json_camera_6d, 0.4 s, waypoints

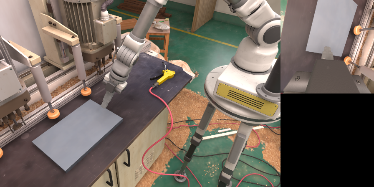R -145 45 862, -42 72 55, -84 -54 6, 0. Camera 689, 0 -75 -66
{"arm": {"position": [-0.145, 0.045, 0.862], "rotation": [-0.342, 0.435, -0.833, -0.840, -0.538, 0.064], "gripper": 0.000}}

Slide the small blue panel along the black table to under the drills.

{"arm": {"position": [-0.213, 0.103, 0.815], "rotation": [-0.289, 0.501, -0.816, -0.844, -0.535, -0.030], "gripper": 0.000}}
